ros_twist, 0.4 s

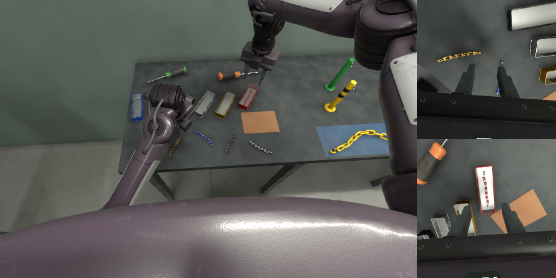R 640 -205 901, 0 0 -100, -53 -85 0, 50. L 457 65 860, 16 -4 -99, 73 -66 15, 36. Camera 120 -5 1422, 46 -3 -89, -6 -100 0

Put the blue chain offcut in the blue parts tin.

right_twist: {linear: {x: 0.000, y: -0.002, z: -0.001}, angular: {x: 0.00, y: 0.00, z: 0.00}}
right_gripper: {position: 0.050}
left_twist: {linear: {x: -0.003, y: -0.157, z: 0.001}, angular: {x: -0.08, y: 0.01, z: -0.01}}
left_gripper: {position: 0.036}
